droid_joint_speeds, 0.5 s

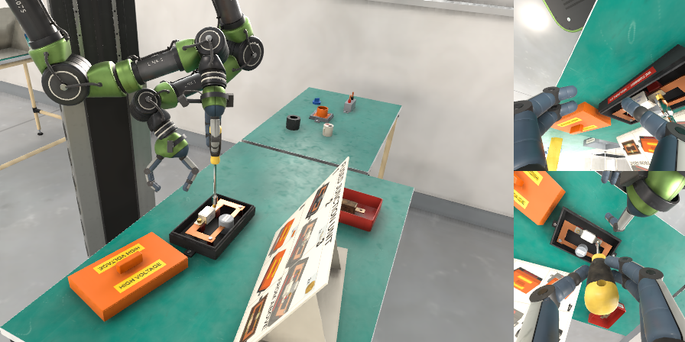R joints -70 13 97 -41 -105 -102, 298 190 231, -1 1 -100, -94 34 2, 22, tips 0 -21 144, 12 16 146, -12 20 146. L joints -78 -33 110 -40 -100 -27, 226 96 79, 37 -17 -91, 42 91 0, 59, tips 0 39 137, 12 -38 138, -12 -37 138. Torso joints 838. Base. Camera 1154 -188 685, -75 44 -49, 48 87 6

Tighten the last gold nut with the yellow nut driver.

[0.21, -0.22, 0.27, 0.97, 0.87, -1.83, 0.95, 0.000, 0.000, 0.000, 0.000, 0.000, 0.000, 0.000, 0.000, 0.000, 0.01, -0.01, 0.00, 0.00, 0.01, 0.00, 0.53, 0.000, 0.000, 0.000, 0.000, 0.000, 0.000, 0.000, 0.000, 0.000, 0.000, 0.000, 0.000, 0.000]
